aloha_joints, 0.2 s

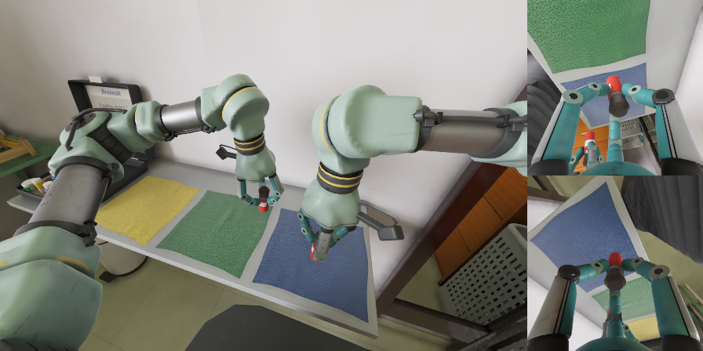R joints 110 13 -87 113 145 -109 13, 366 10 143, 0 0 -100, -52 85 0, 21, tips 0 -19 147, 17 9 146, -16 9 147. L joints 99 42 -78 116 -121 116 56, 457 160 137, 14 -11 -98, 94 34 9, 21, tips 0 20 146, 15 -8 146, -16 -10 146. Torso joints 246. Base. Head 20 36. Camera 108 31 477, 76 28 -59, 34 -94 0
[1.730, 0.736, -1.366, 2.025, -2.111, 2.026, 0.979, 0.15, 0.000, 0.020, 0.146, 0.015, -0.008, 0.146, -0.016, -0.010, 0.146, 1.911, 0.227, -1.519, 1.964, 2.533, -1.899, 0.235, 0.15, 0.000, -0.019, 0.147, 0.017, 0.009, 0.146, -0.016, 0.009, 0.147, 0.246, 0.000, 0.000, 0.000, 0.349, 0.629]

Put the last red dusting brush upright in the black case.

[1.749, 0.878, -1.351, 2.143, -2.038, 2.027, 0.817, 0.05, 0.000, 0.014, 0.144, 0.008, -0.004, 0.143, -0.011, -0.006, 0.144, 1.916, 0.158, -1.520, 1.922, 2.523, -1.880, 0.253, 0.04, 0.000, -0.012, 0.144, 0.010, 0.005, 0.143, -0.009, 0.004, 0.144, 0.246, 0.000, 0.000, 0.000, 0.349, 0.629]
